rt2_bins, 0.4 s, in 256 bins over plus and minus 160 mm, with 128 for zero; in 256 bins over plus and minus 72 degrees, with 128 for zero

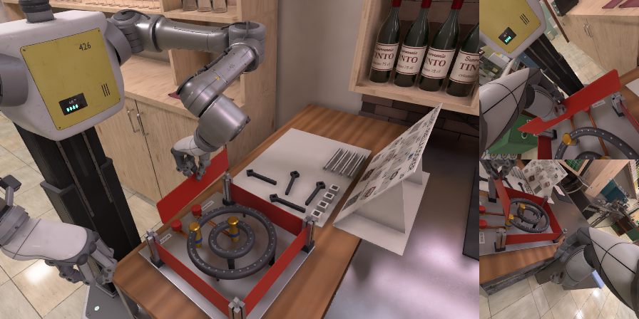R 487 -323 221, 0 0 -100, 85 53 0, 32, tips 15 27 134, 26 76 135, 7 75 135, -11 43 71. L 472 7 209, -7 0 -100, 100 -5 -7, 0, tips 17 -42 134, 26 -57 136, 7 -58 135, -11 -47 60. Base. Camera 894 -445 676, -43 69 -58, 86 50 -5

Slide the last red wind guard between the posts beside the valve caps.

0 128 128 128 128 128 128 174 128 128 128 128 128 128 128 128 128 128 128 128 122 116 120 128 128 118 255 128 128 128 128 128 128 128 128 128 128 128 128 128 128 128
